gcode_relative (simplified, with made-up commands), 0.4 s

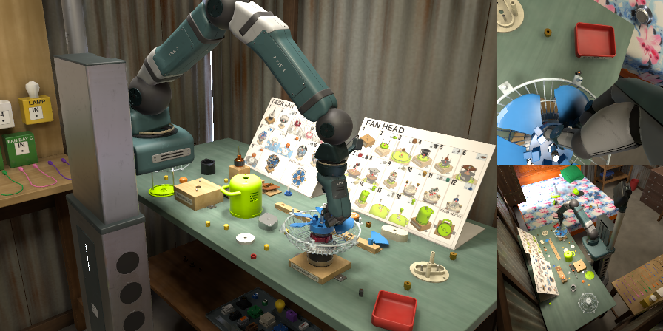R 251 -474 146, 18 58 -80, -24 -76 -60, 0, tips 43 35 123, 20 42 116, 5 40 64. Base. Camera -470 -1103 615, 58 74 -33, 79 -62 0

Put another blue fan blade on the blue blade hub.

G91 G1 X-0.2 Y0.0 Z-5.2
